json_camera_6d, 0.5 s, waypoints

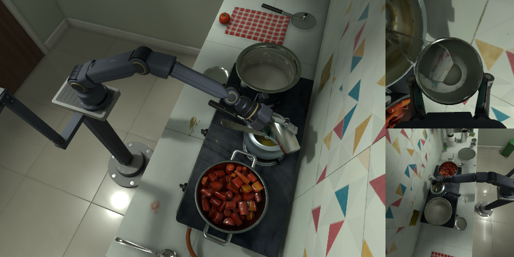R 308 22 865, 82 55 15, 44 -45 -78, 64. Camera 1093, -6 -45 -89
{"arm": {"position": [0.308, 0.022, 0.865], "rotation": [0.359, -0.704, 0.613, 0.442, -0.450, -0.776], "gripper": 0.064}}

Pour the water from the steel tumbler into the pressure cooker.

{"arm": {"position": [0.312, 0.012, 0.866], "rotation": [0.250, -0.542, 0.802, 0.478, -0.652, -0.589], "gripper": 0.055}}
